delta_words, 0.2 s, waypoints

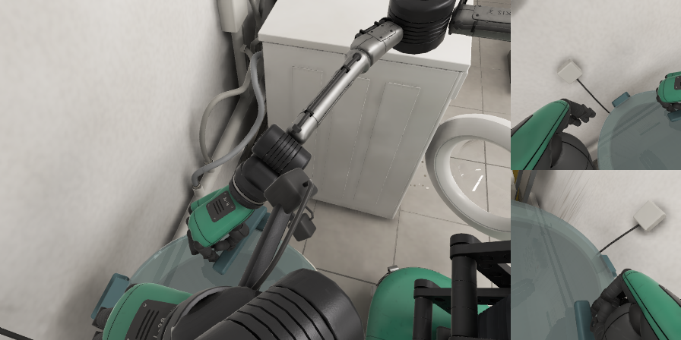R -105 564 240, -12 99 -5, -90 -13 -41, 0, tips 21 44 80, 17 51 125, 6 44 74, -10 40 66, -22 39 60. L -98 374 75, 0 100 0, 95 0 -30, 96, tips 15 12 123, 21 -106 124, 4 -106 125, -12 -107 122, -28 -104 102. Camera 1475, -6 81 59, 100 7 0

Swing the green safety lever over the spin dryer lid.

R right 12 up 1 near 10 ccw 3t501500500i501495498m500500500r500500500l500500501 L near 1 tipaway 0
